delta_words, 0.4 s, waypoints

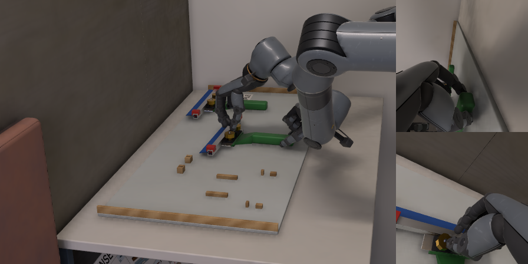R 56 589 1592, -4 100 3, -76 -5 65, 11, tips 26 32 124, 25 60 125, 6 59 125, -13 40 67. L 195 625 1552, -62 72 31, -27 18 -95, 10, tips 16 -28 123, 25 -64 125, 6 -45 63, -14 -43 56. Camera 650, -2 36 93, 100 5 0

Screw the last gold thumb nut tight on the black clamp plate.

R right 1 up 2 away 2 tipaway 0 close 2t492502499i500500500m500499500r500500499 L right 3 down 5 away 1 tipnear 1 cw 1 close 10t506472490i497530487m500500500r500500500
